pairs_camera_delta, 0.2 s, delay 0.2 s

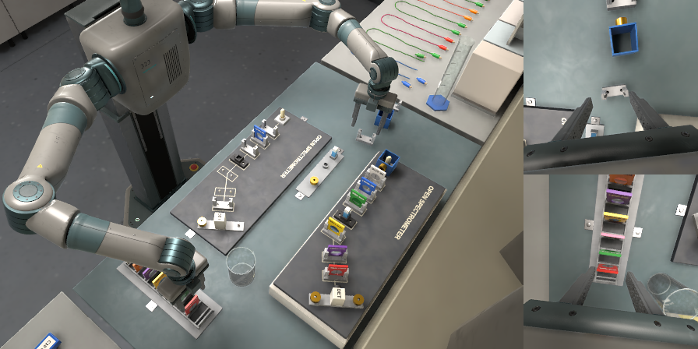R -191 327 1182, -1 56 83, 62 -65 45, 67. L 369 -170 1553, -1 57 82, 91 35 -23, 79. Base. Camera 1243, 0 -57 -82

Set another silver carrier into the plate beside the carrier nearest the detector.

R: position x=-2 y=+8 z=+2 rotation rx=-0.5 ry=+0.2 rz=+0.2 | L: position x=+9 y=+6 z=+4 rotation rx=-0.1 ry=+0.4 rz=-0.4 | base forward=+0 left=+0 turn_left=+0.0
